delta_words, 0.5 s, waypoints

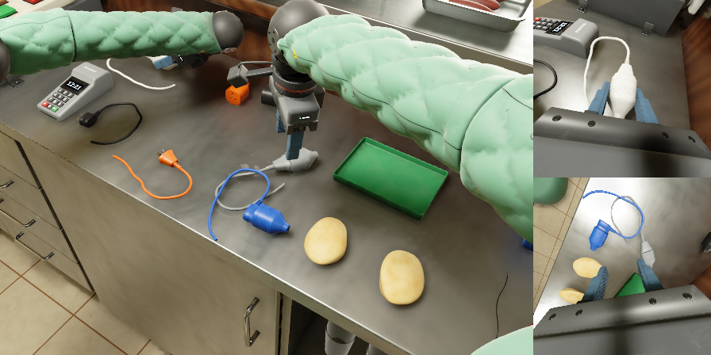R 36 528 594, -5 99 10, -24 -11 96, 52. L -251 645 1023, -76 55 34, 42 1 91, 41. Camera 698, 0 72 69, 100 0 0

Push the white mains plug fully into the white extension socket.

R near 1 L left 2 down 33 away 2 ccw 3 open 17
